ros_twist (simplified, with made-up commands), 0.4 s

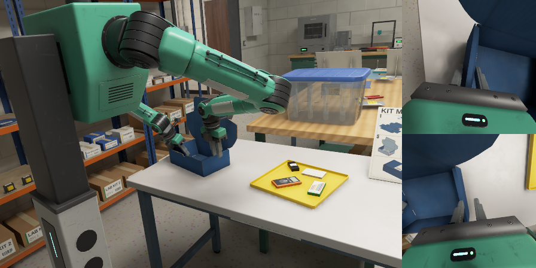R 502 -88 90, 11 -1 -99, -14 -99 -1, 25. L 547 158 28, 48 -17 -86, -15 -98 12, 29. Base. Camera -438 -880 590, 70 65 -31, 66 -75 -9

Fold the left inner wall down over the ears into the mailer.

right_twist: {linear: {x: 0.000, y: -0.001, z: 0.000}, angular: {x: 0.00, y: 0.00, z: 0.00}}
right_gripper: {position: 0.026}
left_twist: {linear: {x: 0.004, y: 0.020, z: -0.007}, angular: {x: 0.23, y: -0.03, z: 0.01}}
left_gripper: {position: 0.000}
cmd_vel: {linear: {x: 0.000, y: 0.000}, angular: {z: 0.000}}
